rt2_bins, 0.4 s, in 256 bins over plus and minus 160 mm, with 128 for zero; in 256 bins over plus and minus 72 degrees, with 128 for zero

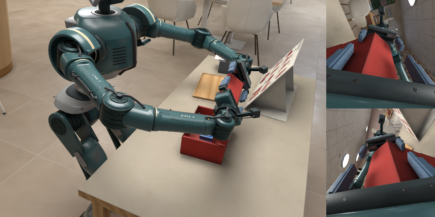R 564 -36 247, -9 100 1, 51 6 -86, 110. L 557 46 246, 10 -100 -1, -50 -6 87, 110. Base. Camera 709 -992 746, -33 79 -52, 90 42 7

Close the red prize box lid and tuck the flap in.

0 132 130 99 129 122 128 28 131 127 99 129 122 128 28 128 128 128
